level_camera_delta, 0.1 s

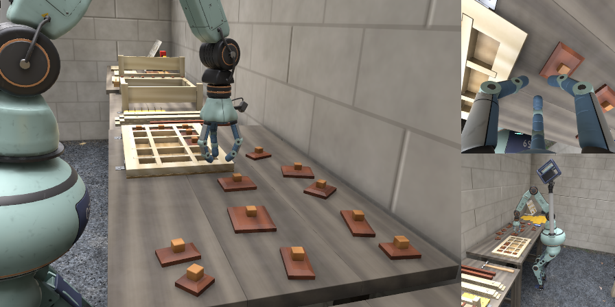R -18 316 936, 2 100 -3, 28 -3 -96, 37, tips 0 -26 146, 23 13 147, -24 13 147. Base. Camera 388, 1 32 95, 100 -4 0

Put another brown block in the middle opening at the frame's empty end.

R502500494500497500499t500501501i499500500m501499500 B500500500
